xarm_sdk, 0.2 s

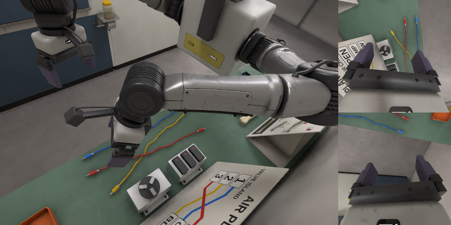R 614 -56 374, 7 11 -99, 97 22 9, 94. L 638 151 315, 33 -16 -93, -58 -81 -7, 94. Base. Camera 728 347 714, -49 -35 -80, -70 71 11
right.set_servo_cartesian([613.6, -56.5, 373.8, 174.7, -5.2, 103.3])
right.set_gripper_position(850)
left.set_servo_cartesian([637.7, 151.1, 315.3, -175.7, -21.2, -37.1])
left.set_gripper_position(850)
base.move(0.0, 0.0, 0.0)

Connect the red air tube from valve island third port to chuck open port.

right.set_servo_cartesian([610.9, -57.6, 372.3, 174.8, -5.3, 103.2])
left.set_servo_cartesian([634.2, 149.6, 313.3, -175.7, -21.2, -37.1])
base.move(19.3, -2.6, 2.0)
